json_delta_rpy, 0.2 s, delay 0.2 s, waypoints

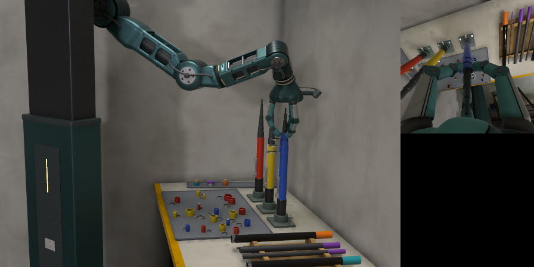R 310 -515 290, 0 0 -100, -100 -3 0, 21, tips 0 -19 152, 17 10 152, -16 10 152. Base. Camera -1062 -1232 548, 79 59 -17, 61 -80 1

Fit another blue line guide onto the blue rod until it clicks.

{"arm": {"position": {"x": 0.0, "y": -0.2, "z": 9.8}, "rotation": {"roll": 0.1, "pitch": -0.4, "yaw": 0.0}, "grip": 0.19, "thumb": {"thumb_x": 0.0, "thumb_y": -2.6, "thumb_z": 0.0}, "index": {"index_x": 2.6, "index_y": 1.7, "index_z": 0.0}, "middle": {"middle_x": -3.0, "middle_y": 2.0, "middle_z": 0.0}}, "base": {"forward": 0.2, "left": 0.0, "turn_left": 0.1}}
